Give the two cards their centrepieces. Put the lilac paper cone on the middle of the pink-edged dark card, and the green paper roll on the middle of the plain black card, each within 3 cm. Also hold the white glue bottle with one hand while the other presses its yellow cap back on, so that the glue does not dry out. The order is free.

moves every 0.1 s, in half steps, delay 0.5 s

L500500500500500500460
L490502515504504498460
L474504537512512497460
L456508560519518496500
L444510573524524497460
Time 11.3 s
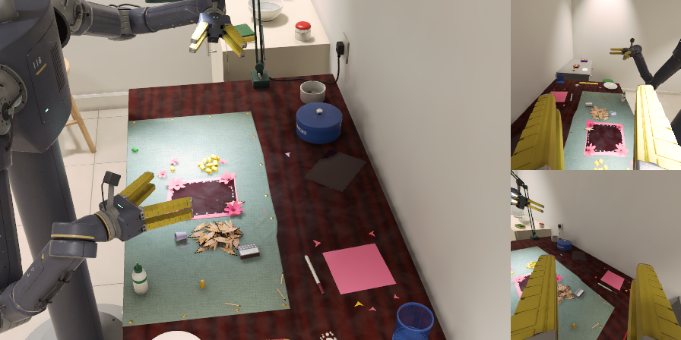C539 R454733528574507567567490427110e357795503 L474730678512507401403482487110e390753764

L437514582527526495460
L433514585529528493460
L429518585529526491460
L427520583529526489470
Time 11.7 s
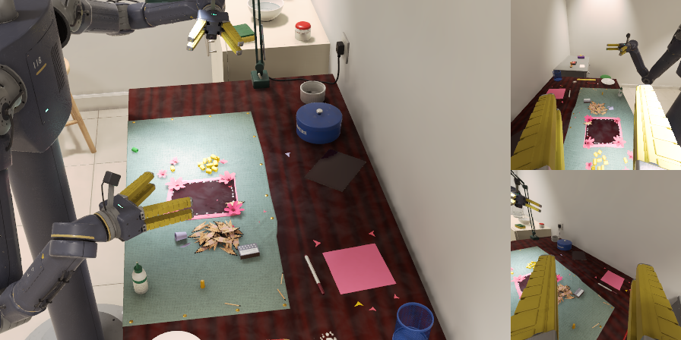C539 R454733528574507567567490427110e357795503 L471730683507513401402484491105e389749766

L421526580531524489500
L417530578532522487500
L416536568532516487500
L416540558531508489500
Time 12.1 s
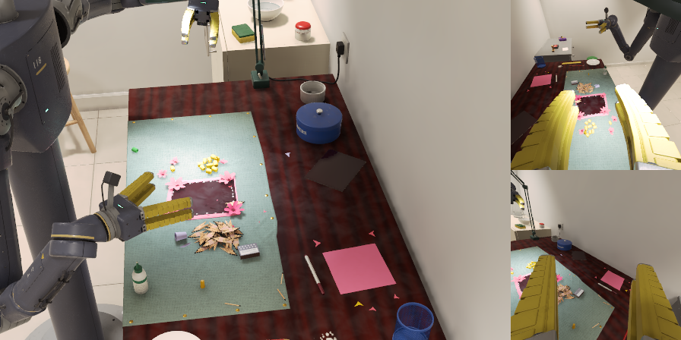C539 R454733528574507567567490427110e357795503 L457733700491531405401489505054e381734775

L419546540529500491500
L423550520525490493500
L430562499521480494500
L431572483516472498500
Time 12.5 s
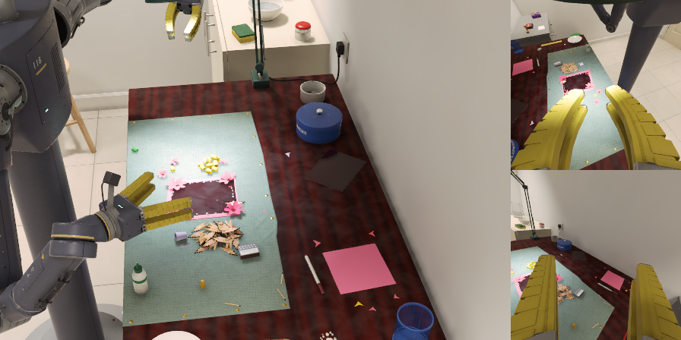C539 R454733528574507567567490427110e357795503 L441739717482552416402496518032e371729777

L437584471512468499500
L443588466508464499500e392580416
L450592461504462498500e394582402
L456592457502462500500e399576391
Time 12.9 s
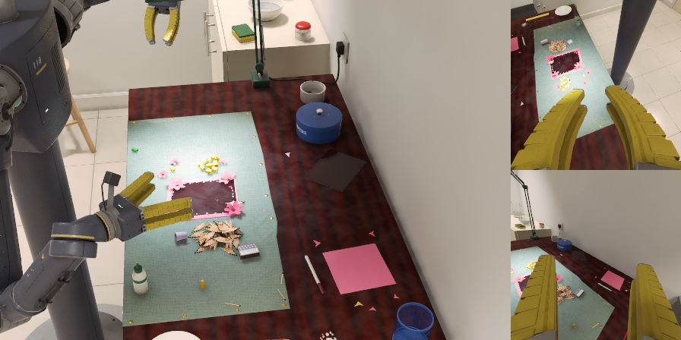C539 R454733528574507567567490427110e357795503 L425749724489568427401499514032e352734774

L459592453500462500500e404568381
L463592452500462500500e409562368
L465592450498462500500e416554358
L469590450496464498500e423546349
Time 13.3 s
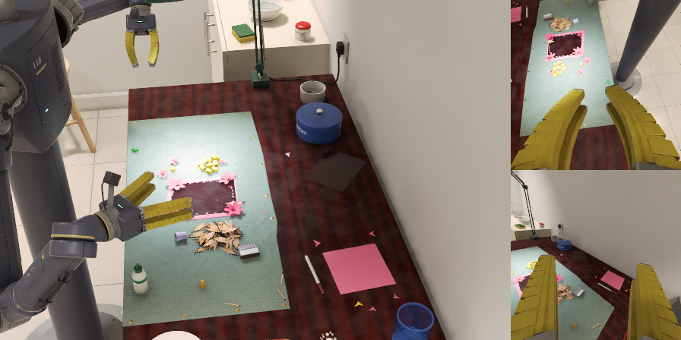C539 R454733528574507567567490427110e357795503 L412767717508573432401500489032e329749760

L473582455496466498500e437536353
L476572461496470498500e452524364
L481560468498476500500e466516388
L485548474498482500500
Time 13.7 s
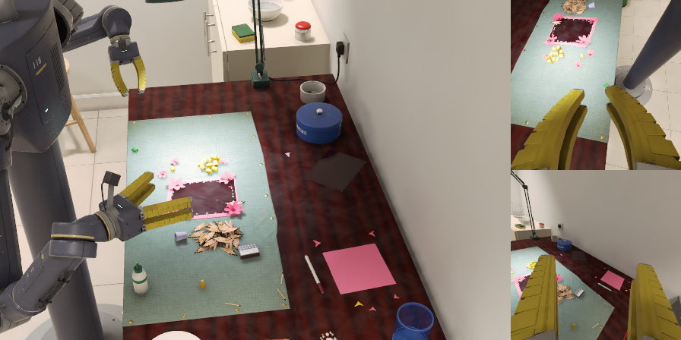C539 R454733528574507567567490427110e357795503 L404786708526573437408500462032e308765735

L492530483500488500500
hold
hold
L500500502500500500500
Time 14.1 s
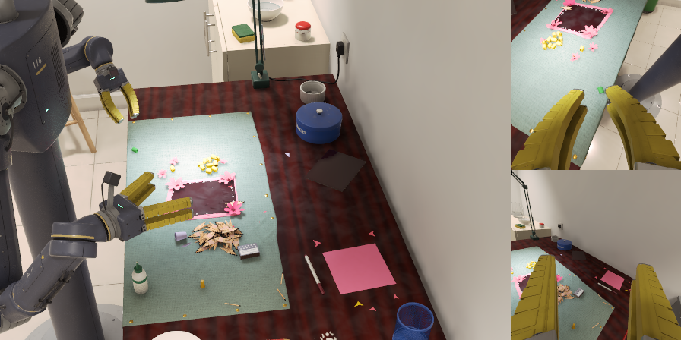C539 R454733528574507567567490427110e357795503 L398803699542570442419500441032e295773704

hold
L502502496
L512510485500502500500
L523518474
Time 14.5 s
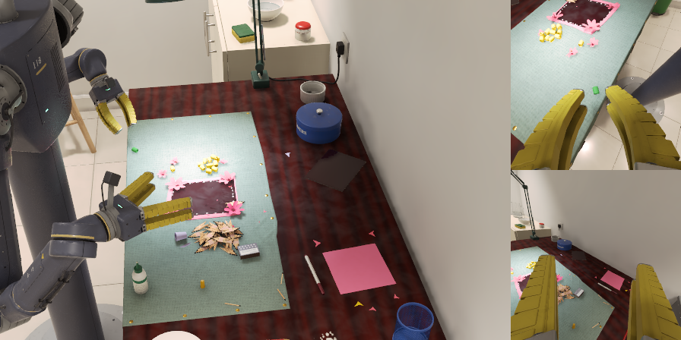C539 R454733528574507567567490427110e357795503 L397808696546570445424500435032e291774691

L527526469500504500500
L527530469
L523532474500502500500e522524484
L518532478500502500500e520520482
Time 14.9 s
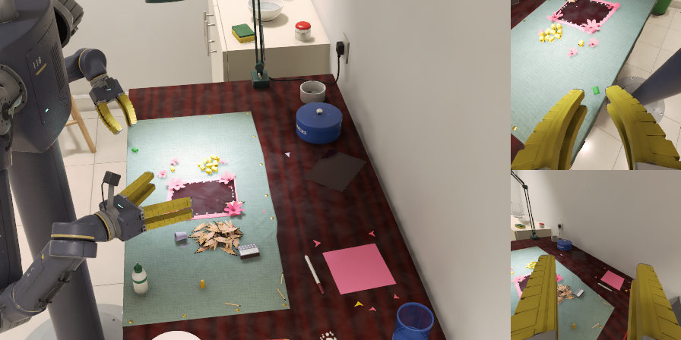C539 R454733528574507567567490427110e357795503 L397809695546570445424500435032e291774691

L514530483
L509526489
L505520494
L502514498
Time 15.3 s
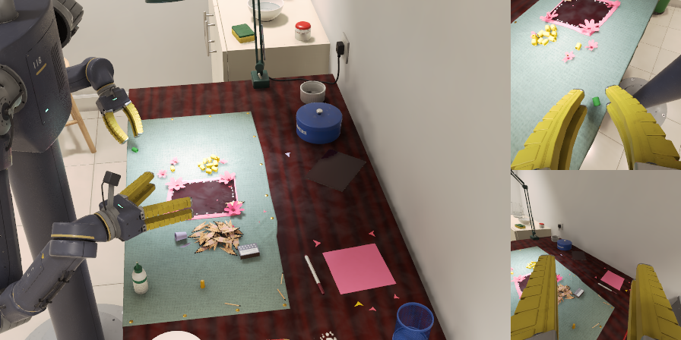C539 R454733528574507567567490427110e357795503 L402814689545570444422500437032e295778690

L500508500
hold
hold
L500500500500500500478
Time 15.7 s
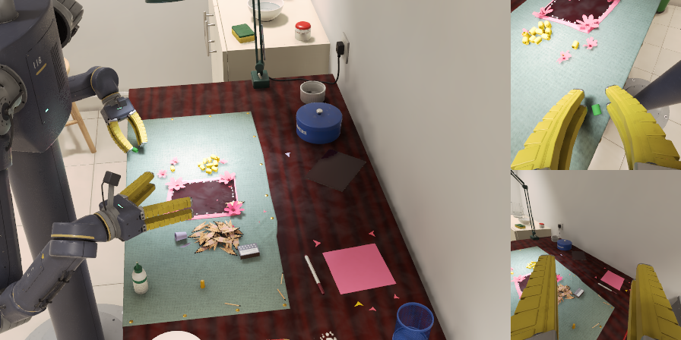C539 R454733528574507567567490427110e357795503 L405820686545570444422500438032e299781686

hold
hold
hold
hold
hold
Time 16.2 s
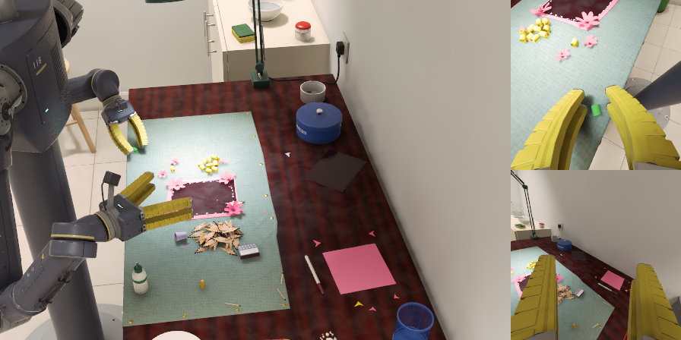C539 R454733528574507567567490427110e357795503 L405822685545570444422500438032e299782686

L500498500
L500490500500500500497
L500482500
L500472500
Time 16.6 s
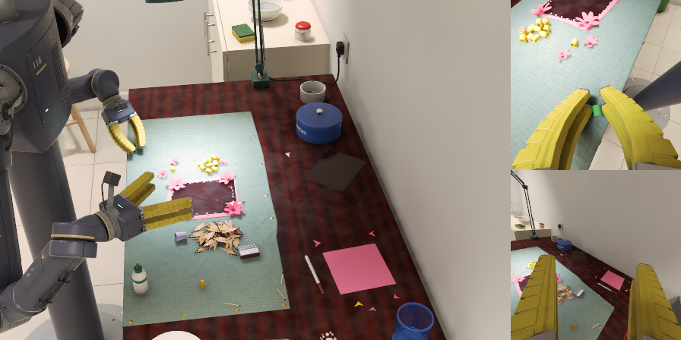C539 R454733528574507567567490427110e357795503 L405822685545570444422500438013e299782686

L500466500e499498508
L500462500e501498508
L500466500e501498510
L500480500
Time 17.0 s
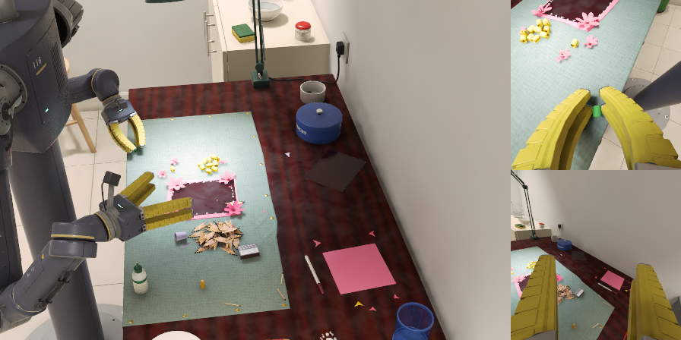C539 R454733528574507567567490427110e357795503 L405821685545570444422500438013e299782686

hold
hold
hold
L531494495500498500500
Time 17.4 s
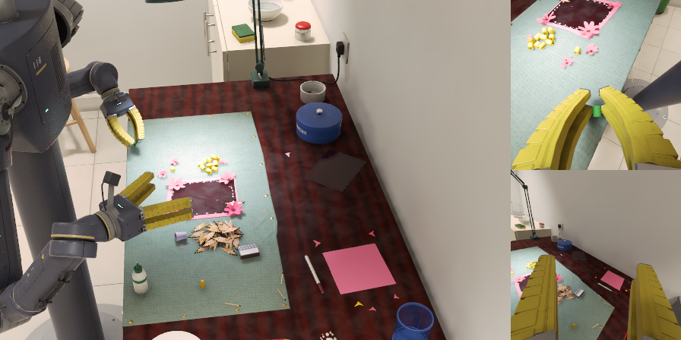C539 R454733528574507567567490427110e357795503 L405815686545570444422500438013e298781688

L561488490500494500500
L588484487500492500500e581554517
L600480484500492500500e599560516
L610478483500490500500e611558518
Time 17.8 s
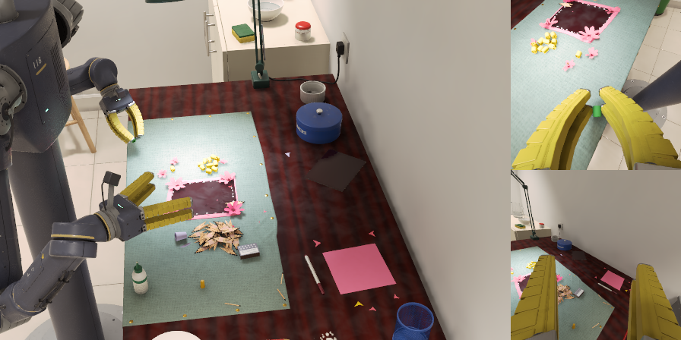C539 R454733528574507567567490427110e357795503 L405812685545570444422500438013e298781689

L610480483500490500500
L610480483500490500500e606534541
L612482484500490500500e602518565
L612484484500488500500e601510571
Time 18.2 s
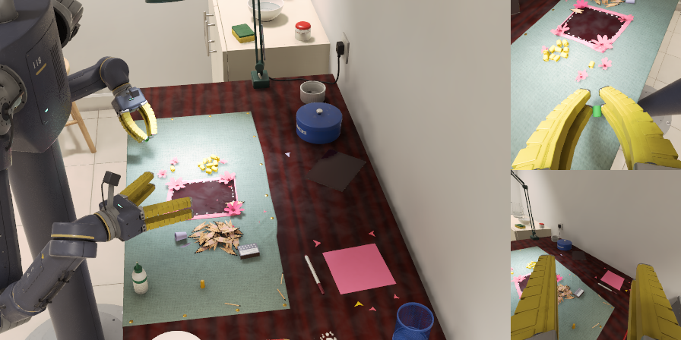C539 R454733528574507567567490427110e357795503 L419809683547570446425500434013e308787691

L610484483500488498500e604506559
L610486483500488498500e607500555
L610488483500490500500e610496548
L610492483500490500500e611492538
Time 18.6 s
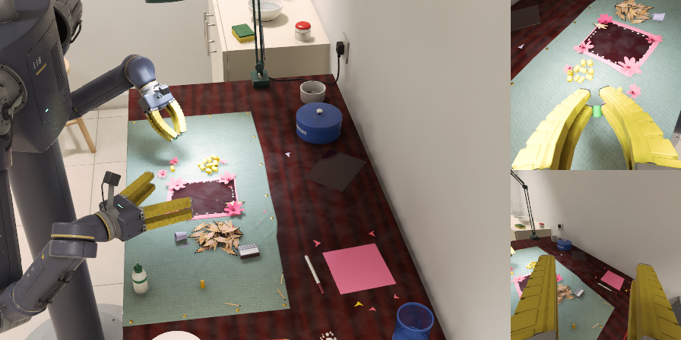C539 R454733528574507567567490427110e357795503 L442805680551570449429500429013e331798697

L612494484500488498500e608490523
L613498482500488498500e606482527
L613500482500490500500e605472533
L612502484500490500500e605466533
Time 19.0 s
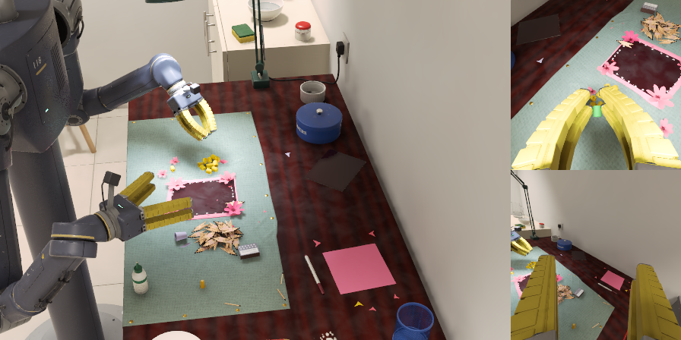C539 R454733528574507567567490427110e357795503 L466802676555570454435500424013e354799711

L612502484500488498500e602466523
L610502483500488498500e600466508
L610504483500490500500e597466496
L613506482498490500500e596468486
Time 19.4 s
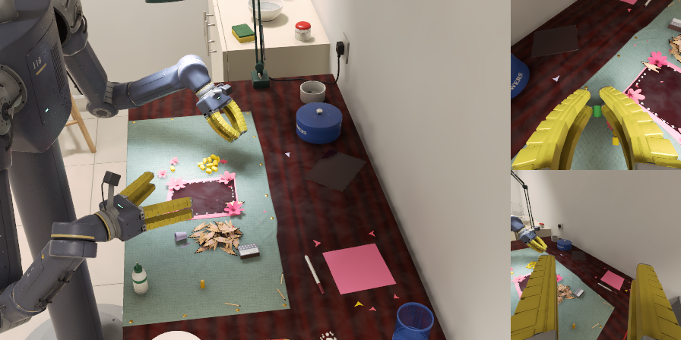C539 R454733528574507567567490427110e357795503 L490801672558570458442500419013e378796718

L613506482498490498500e593468476
L611508481500490498500e590470465
L611510481500490500500e587472453
L611518479500488500500e583474440
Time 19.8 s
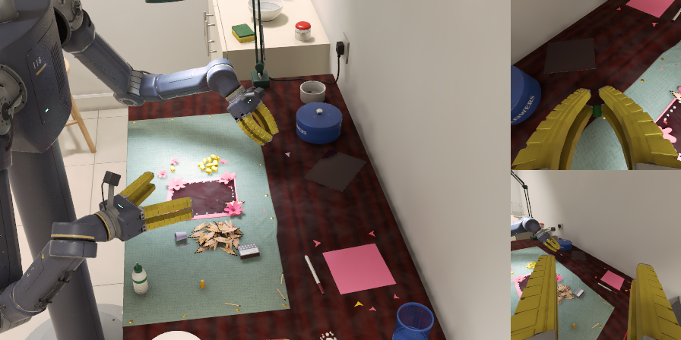C539 R454733528574507567567490427110e357795503 L514801669561570463448500414013e400789723

L607528481500488500500e577470442
L590544481500490500500e569466457
L576556486500494498500e554470461
L551562491500496498500e532488459
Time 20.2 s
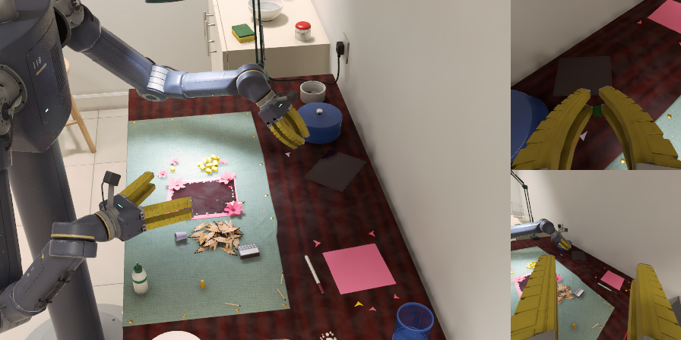C539 R454733528574507567567490427110e357795503 L537802665564570467454500411013e420782719

L527560493500496500500
L510550497
L502538496500500500518
L500522500
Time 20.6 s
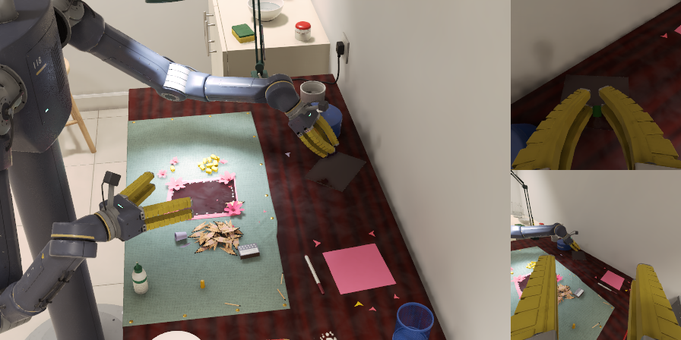C539 R454733528574507567567490427110e357795503 L557807662565570472461500408013e437775708

hold
hold
hold
hold
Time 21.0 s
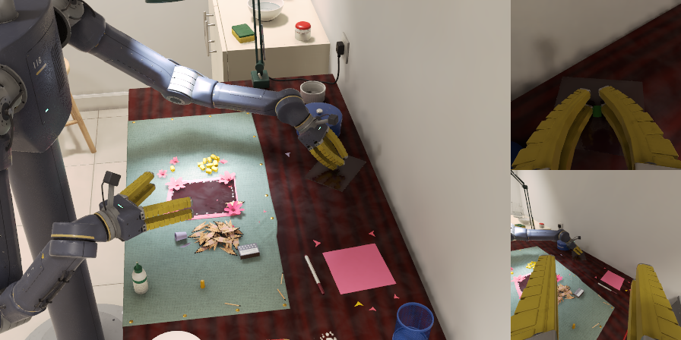C539 R454733528574507567567490427110e357795503 L565819661566570473463500407013e443773701

hold
hold
hold
hold
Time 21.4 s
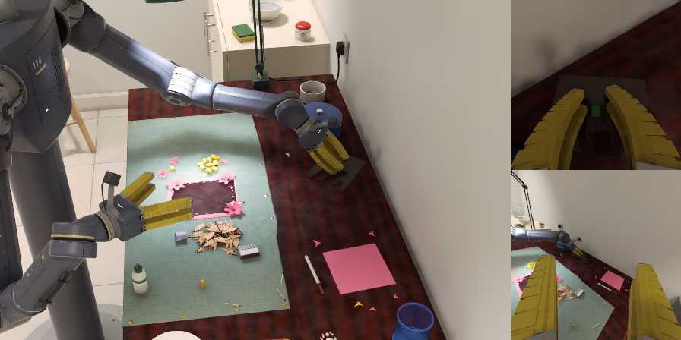C539 R454733528574507567567490427110e357795503 L565821661566570473463500407032e442773700

hold
hold
L496472500500502496500
L488444499499504494500
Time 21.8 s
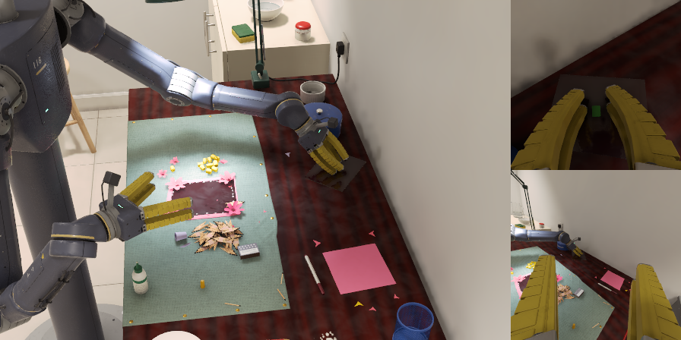C539 R454733528574507567567490427110e357795503 L565821661566570473463500407032e442774700

L476432499497508488500
L464438498496514481510
L452450497495520473500
L444460496493522469500
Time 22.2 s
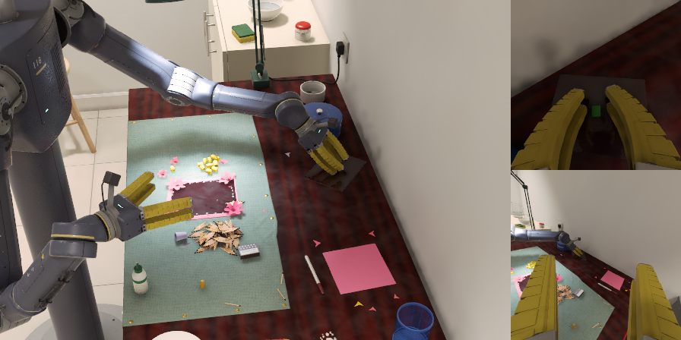C539 R454733528574507567567490427110e357795503 L564821661566570473462500407032e442774700

L440474496491522469500
L440480498491522467500
L438486498491522467500
L436486497489520469500
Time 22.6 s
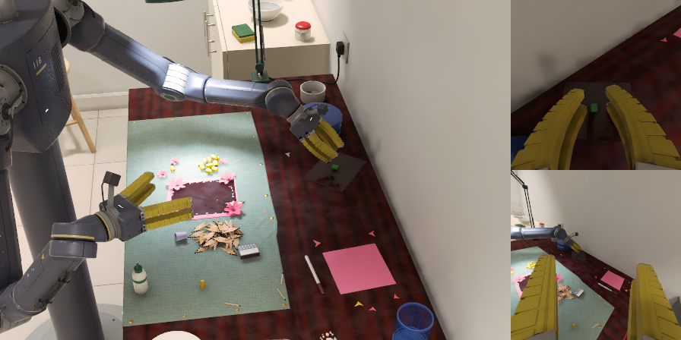C539 R454733528574507567567490427110e357795503 L559808661571562467456503410032e437775708

L442488498487516472500
L448488499486514476500
L450488497488512481500
L444486498486508484500e463486542
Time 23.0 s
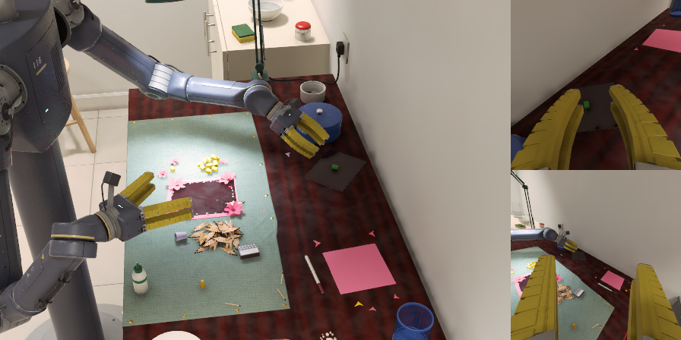C539 R454733528574507567567490427110e357795503 L546802660577543453444510418044e423780719

L434480497481506486500e438518514
L428474496477504488500e415546485
L420464496473500493500
L414458495470496499500
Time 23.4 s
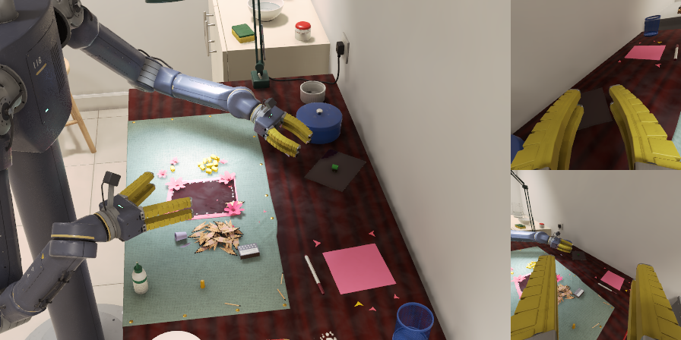C539 R454733528574507567567490427110e357795503 L534799659577524441437515424044e412780730

L414458491471494507500
L419464483476494514500e489430587
L428476478484498516500e533396604
L432490475494500519500e544404581
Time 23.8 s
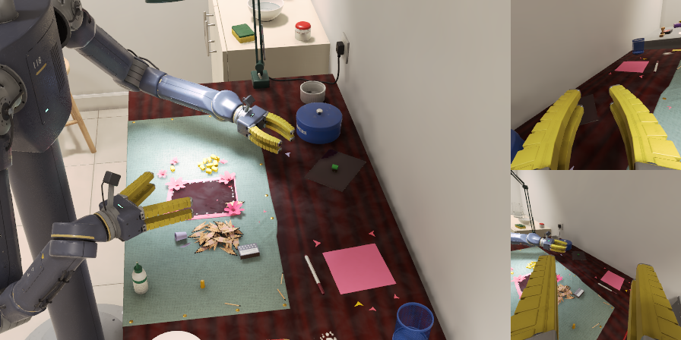C539 R454733528574507567567490427110e357795503 L520795659577509437436510424044e400782734

L433498465502502520500e541426553
L430510454512506523500
L431518449517510526500
L437524447523512527500
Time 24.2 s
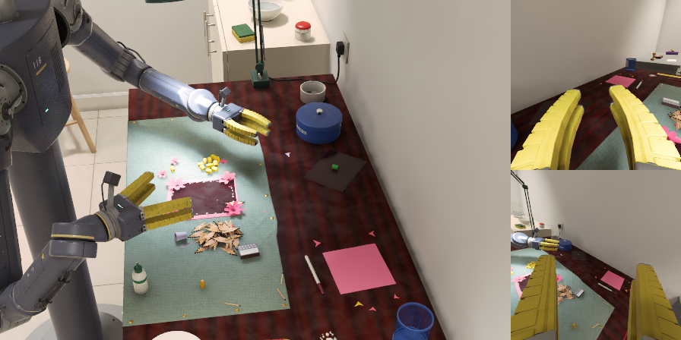C539 R454733528574507567567490427110e357795503 L503787657579503439440492421044e388778744

L439528445527514527500
L442532444530512525500
L440532437530510525500
L437532429532504525500
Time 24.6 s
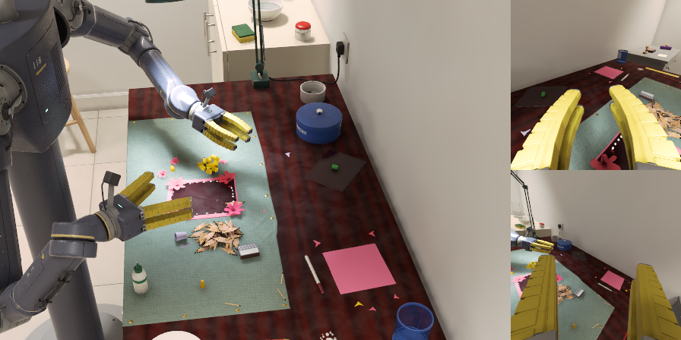C539 R454733528574507567567490427110e357795503 L488788649577517438440486421044e398760757

L434532423532498525500
L430532418530492525500
L430530416526486525500
L432526416524480525500
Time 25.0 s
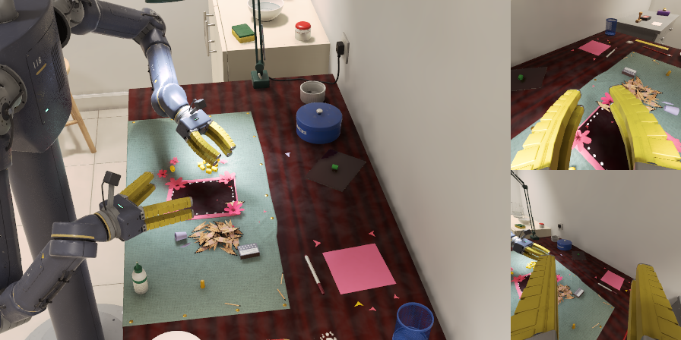C539 R454733528574507567567490427110e357795503 L475794637567542439436490424044e413752756

L434524419520476522500
L436522419518474522500
L438520421516472520500
L447516428512472517500
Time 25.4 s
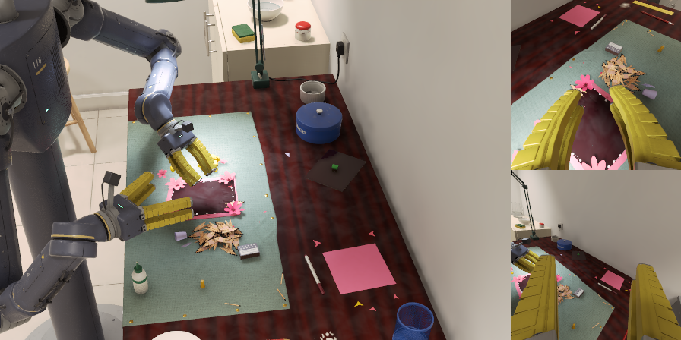C539 R454733528574507567567490427110e357795503 L461801621558565452440495420044e426762739

L456514441508474515500e409572368
L466510456505480511500
L473508467503484508500
L488504483
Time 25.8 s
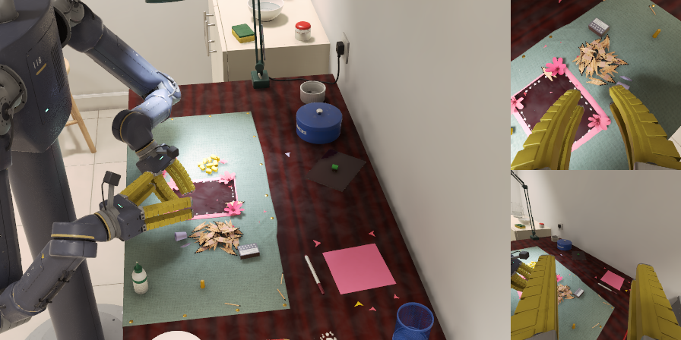C539 R454733528574507567567490427110e357795503 L447806604553580471453498412044e426784707

hold
hold
hold
L517510496
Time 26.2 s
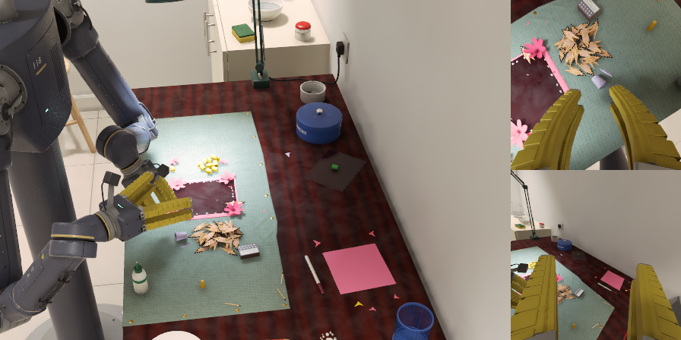C539 R454733528574507567567490427110e357795503 L438808593548586483468500405044e410799680

L533520491
L543526488
L543530488500500500500
L539534490
